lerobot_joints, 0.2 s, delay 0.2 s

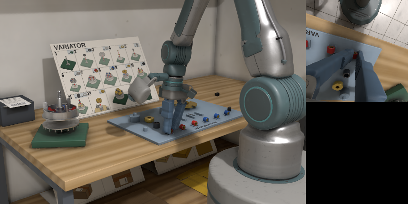R joints 8 18 133 13 30 -18, 410 -23 29, 0 11 -99, 2 99 11, 11. Torso joints 107. Base. Camera -404 795 460, 71 -65 -28, -68 -74 1
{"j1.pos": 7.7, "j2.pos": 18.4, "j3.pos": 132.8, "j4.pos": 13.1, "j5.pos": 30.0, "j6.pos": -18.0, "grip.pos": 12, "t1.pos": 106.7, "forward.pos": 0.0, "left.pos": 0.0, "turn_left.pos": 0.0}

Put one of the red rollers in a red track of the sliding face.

{"j1.pos": 4.0, "j2.pos": 16.4, "j3.pos": 128.6, "j4.pos": 11.3, "j5.pos": 35.8, "j6.pos": -11.5, "grip.pos": 10, "t1.pos": 106.7, "forward.pos": 0.0, "left.pos": 0.0, "turn_left.pos": 0.0}
